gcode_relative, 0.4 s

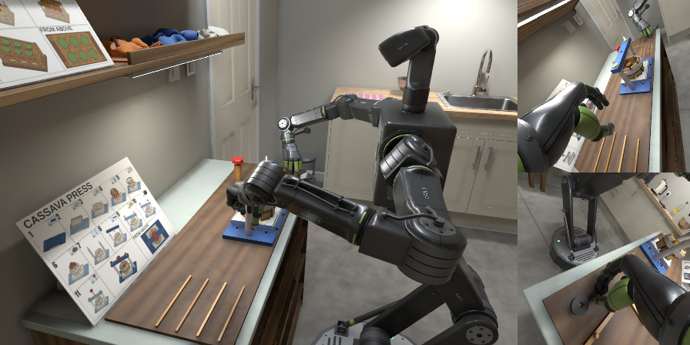R 412 -433 24, 0 0 -100, -50 87 1, 23, tips 15 26 124, 24 64 125, 6 65 125, -10 40 66, -21 40 59. L 391 332 238, 15 -21 -97, -56 79 -26, 35, tips 15 -22 124, 24 -72 125, 6 -72 125, -10 -40 66, -21 -39 60. Base. Camera 164 1076 699, 24 -88 -40, -96 -27 0

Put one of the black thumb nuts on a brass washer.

T1 G91 G1 X-0.5 Y0.0 Z2.0 A0.0 B0.0 C0.0 S6.5
T1 M100 (thumb) 0.0 7.9 -2.8
T1 M100 (index) -0.5 -3.9 -1.6
T1 M100 (middle) 0.0 -4.7 -1.6
T1 M100 (ring) 0.1 -0.1 -3.6
T1 M100 (little) 0.8 1.1 -3.3
T2 G91 G1 X0.0 Y0.0 Z0.0 A0.0 B0.0 C0.0 S35.7
